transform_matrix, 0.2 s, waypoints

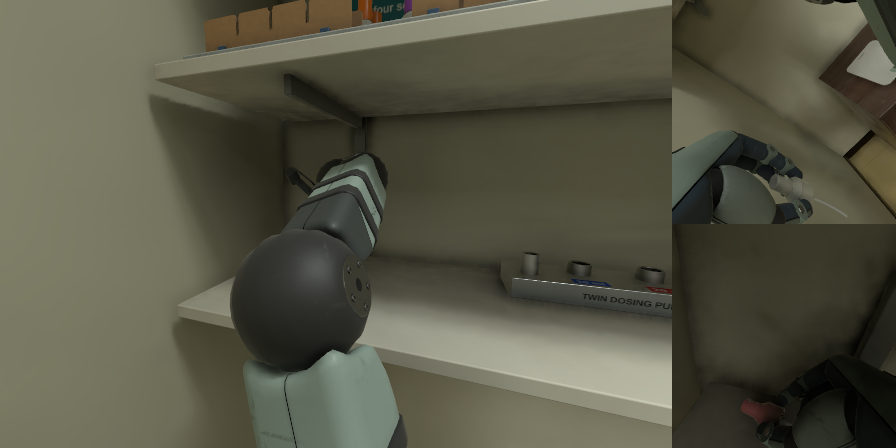R 329 -643 742, 60 -14 -79, -25 -97 -1, 6, tips 13 27 104, 14 55 105, 5 36 55, -8 34 50. L 297 -13 475, 1 0 -100, -9 100 0, 13, tips 13 -26 104, 21 -53 106, 5 -50 105, -8 -36 47. Base. Head -70 10. Camera 86 -89 891, 34 -93 -17, -94 -34 0
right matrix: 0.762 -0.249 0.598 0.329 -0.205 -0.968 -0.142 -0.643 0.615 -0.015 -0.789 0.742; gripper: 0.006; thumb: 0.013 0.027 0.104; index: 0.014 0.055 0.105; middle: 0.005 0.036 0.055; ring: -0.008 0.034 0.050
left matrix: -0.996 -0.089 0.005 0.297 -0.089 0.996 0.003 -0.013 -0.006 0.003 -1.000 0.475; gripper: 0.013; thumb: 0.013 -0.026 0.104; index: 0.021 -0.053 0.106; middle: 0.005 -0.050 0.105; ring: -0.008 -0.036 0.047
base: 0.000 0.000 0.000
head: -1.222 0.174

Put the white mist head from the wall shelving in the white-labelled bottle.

right matrix: 0.761 -0.250 0.599 0.309 -0.206 -0.968 -0.142 -0.623 0.615 -0.015 -0.788 0.764; gripper: 0.000; thumb: 0.014 0.042 0.099; index: 0.015 0.040 0.100; middle: 0.005 0.036 0.054; ring: -0.008 0.034 0.049
left matrix: -0.996 -0.089 0.006 0.297 -0.089 0.996 0.003 -0.014 -0.006 0.002 -1.000 0.475; gripper: 0.000; thumb: 0.015 -0.042 0.098; index: 0.018 -0.042 0.102; middle: 0.005 -0.043 0.102
head: -1.220 0.175
